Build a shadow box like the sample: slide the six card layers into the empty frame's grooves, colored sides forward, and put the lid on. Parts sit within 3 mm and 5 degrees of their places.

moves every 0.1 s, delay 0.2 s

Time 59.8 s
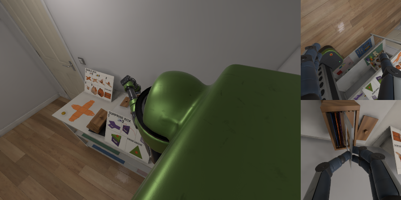C546 R465681448484589542401483498000t500494644i512506646m488505646e488634344 L362696128479586546457450575126t500575645i512426647m488426647e439649153 E433546

R501505501498500500500
hold
R501501500
hold
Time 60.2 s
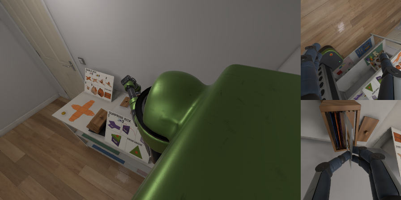C546 R465683449484590540401483498000t500493644i512506646m488505646e487631346 L362696128479586546457450575126t500575645i512426647m488426647e439649153 E433546

hold
hold
R501502500
R501506500
R501513500
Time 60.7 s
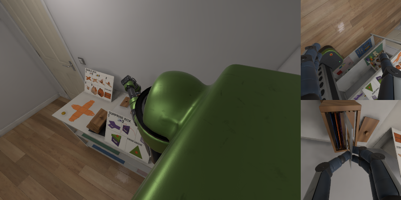C546 R465684450484590540401483498000t500493644i512506646m488505646e487631346 L362696128479586546457450575126t500575645i512426647m488426647e439649153 E433546

R501519500499499500500
R501525499
R501528499
R501529499
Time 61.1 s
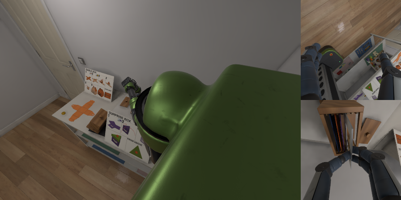C546 R465690450484591539401483497000t500493644i512506646m488505646e487631347 L362696128479586546457450575126t500575645i512426647m488426647e439649153 E433546

R501526499
R501519500
R501512500
hold
